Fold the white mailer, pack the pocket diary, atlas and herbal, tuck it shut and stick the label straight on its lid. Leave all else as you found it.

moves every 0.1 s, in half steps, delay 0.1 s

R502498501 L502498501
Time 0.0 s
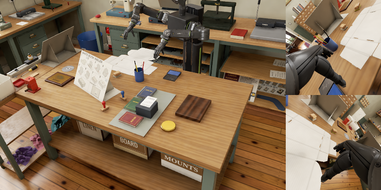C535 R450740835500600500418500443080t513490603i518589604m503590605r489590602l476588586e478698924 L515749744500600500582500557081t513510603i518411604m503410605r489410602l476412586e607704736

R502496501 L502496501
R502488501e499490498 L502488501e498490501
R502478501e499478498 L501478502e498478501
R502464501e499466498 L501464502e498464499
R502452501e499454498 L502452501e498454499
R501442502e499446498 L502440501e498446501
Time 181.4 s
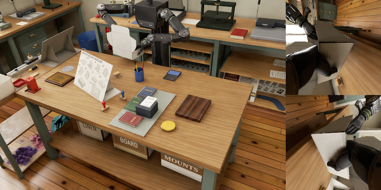C535 R422759813457576451579506439003t514526604i519542605m505542604r489541602l478541592e384686899 L467759778460574446579498439004t506473603i517457605m505457607r489456602l477455591e575720772

B499518501
B499523501
B499526502
B498530502
B498534502
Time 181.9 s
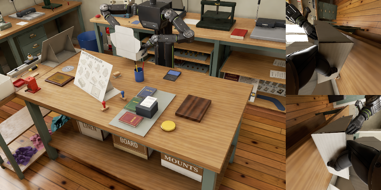C535 R432759805457576451580506440003t514526604i519542605m505542604r489541602l478541592e394686892 L478760771460574445579498439004t506473603i517457605m505457607r489456602l477455591e586720765

B498538502
B498541502
B497545502
B497548503
Lt499474488 B497551503
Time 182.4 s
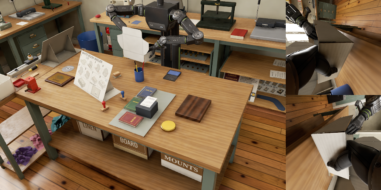C535 R451759792458576451580506440003t514526604i519542605m505542604r489541602l478541592e412686878 L497760758461574445580498440004t506473603i517457605m505457607r489456602l477455591e605720753

B497554503
B497558503
B497560504
B497562504
B496564503
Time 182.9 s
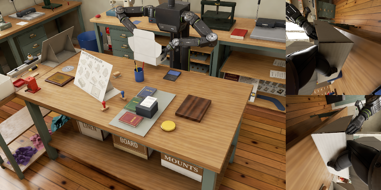C535 R477759773458576450581506441003t514526604i519542605m505542604r489541602l478541592e437686859 L524760740461574445581498441004t506473603i517457605m505457607r489456602l477455591e632720737

B496567503
Rt502529487r502493496l501498499 B496569504
B496570504
B496571504
Ri497486493r500495497 B496573504
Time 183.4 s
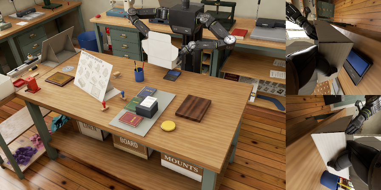C535 R509759752459576450581506442003t514526604i519542605m505542604r491541601l478540592e467686837 L556760719462574444581498442004t506473603i517457605m505456607r489456602l477455591e663720717

Lt498475489m499508496 B496574504
B496575504
Ri499487495m499491495r501494497l502499499 B496575505
B496575505
B496575504
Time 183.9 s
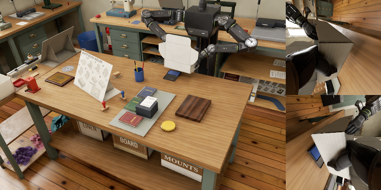C535 R543759729460576449582506444003t514526604i521542606m503542604r489541601l478540591e500685814 L590760697463574444582498443004t506473603i517457605m503457607r489456602l477455591e698720697

Ri495484491r502494497l501500499 B496575504
B495575504
B495574504
Ri497486493r501495498l500501500 B496573504
Ri498487494r500496498l499501500 B496572504
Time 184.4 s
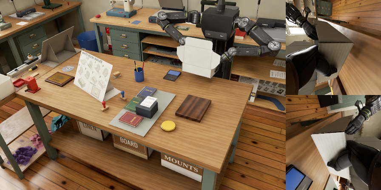C535 R577759707460576449583506445003t513526604i518542605m502542604r490541601l479541591e533686791 L625760676463574443583498444004t505473603i517457605m503457607r489456602l477455591e733720678

B496571504
B496569504
Ri498486493m502491494r501494497l499501501 B497567504
B497565504
B496563503
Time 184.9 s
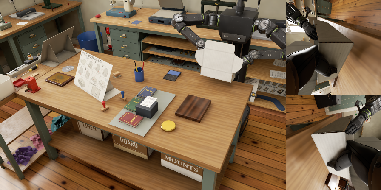C535 R609759687461576448584506446003t513526604i516542605m506542604r490541601l477543592e564686771 L658760657464574443584498446004t505473603i517457605m503456607r489456602l477455591e765720660

Ri500489495m498491495l500499500 B496561503
B497559503
B497556504
Ri501490496 B497552503
B497549503
